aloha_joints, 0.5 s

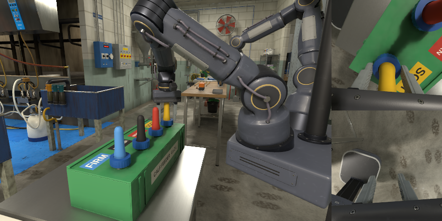R joints 2 16 9 105 -25 64 -4, 422 -219 256, 0 0 -100, 41 -91 0, 42. L joints 42 42 57 109 -61 67 -163, 434 230 150, 0 0 -100, 45 89 0, 53. Torso joints 581. Base. Camera -215 736 382, 77 -59 -23, -61 -79 0
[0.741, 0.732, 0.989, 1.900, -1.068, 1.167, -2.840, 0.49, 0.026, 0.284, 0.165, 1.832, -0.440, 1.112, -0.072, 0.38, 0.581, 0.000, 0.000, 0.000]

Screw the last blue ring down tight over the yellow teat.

[0.746, 0.734, 0.992, 1.902, -1.065, 1.164, -2.860, 0.59, 0.026, 0.284, 0.165, 1.832, -0.440, 1.112, -0.072, 0.38, 0.581, 0.000, 0.000, 0.000]
